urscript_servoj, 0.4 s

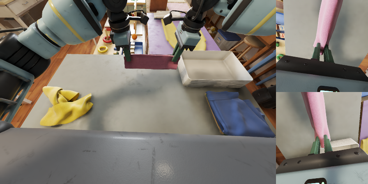R joints 133 33 -95 89 -76 87 -36, 561 -152 145, -1 11 -99, 100 3 0, 13. L joints 116 19 -69 85 86 -102 156, 556 59 145, 1 -13 -99, -100 -3 0, 13. Torso joints 344. Base. Camera 202 2 428, 51 2 -86, 4 -100 0
servoj([2.3292, 0.5829, -1.6515, 1.5515, -1.3286, 1.5225, -0.6337]) # right
rq_move(224) # right
servoj([2.0270, 0.3324, -1.2048, 1.4791, 1.5006, -1.7774, 2.7236]) # left
rq_move(226) # left
set_torso([0.344])
set_base([0.000, 0.000, 0.0000])

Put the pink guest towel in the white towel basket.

servoj([2.3284, 0.5821, -1.6515, 1.5488, -1.3279, 1.5233, -0.6366]) # right
rq_move(239) # right
servoj([2.0265, 0.3318, -1.2047, 1.4763, 1.5009, -1.7777, 2.7266]) # left
rq_move(240) # left
set_base([0.001, -0.015, 0.0000])
